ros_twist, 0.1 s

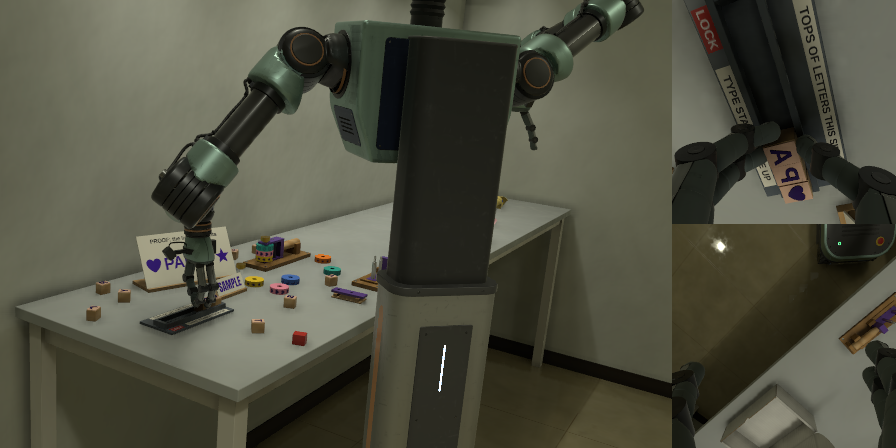R 447 -461 1158, 0 0 -100, 0 100 0, 126, tips 0 -75 146, 12 74 147, -12 74 147. L 287 373 797, -4 -4 -100, 94 35 -5, 16, tips 0 18 144, 12 -11 144, -12 -20 146. Base. Camera -1263 603 1346, 92 -32 -22, -31 -95 8

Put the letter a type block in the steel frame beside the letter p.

right_twist: {linear: {x: 0.000, y: 0.000, z: 0.000}, angular: {x: 0.00, y: 0.00, z: 0.00}}
right_gripper: {position: 0.126}
right_thumb: {thumb_x: 0.000, thumb_y: 0.000, thumb_z: 0.000}
right_index: {index_x: 0.000, index_y: 0.000, index_z: 0.000}
right_middle: {middle_x: 0.000, middle_y: 0.000, middle_z: 0.000}
left_twist: {linear: {x: 0.000, y: 0.000, z: 0.000}, angular: {x: 0.00, y: 0.00, z: 0.00}}
left_gripper: {position: 0.016}
left_thumb: {thumb_x: 0.000, thumb_y: 0.030, thumb_z: 0.011}
left_index: {index_x: 0.000, index_y: -0.011, index_z: 0.000}
left_middle: {middle_x: 0.000, middle_y: -0.041, middle_z: 0.011}
cmd_vel: {linear: {x: 0.000, y: 0.000}, angular: {z: 0.00}}
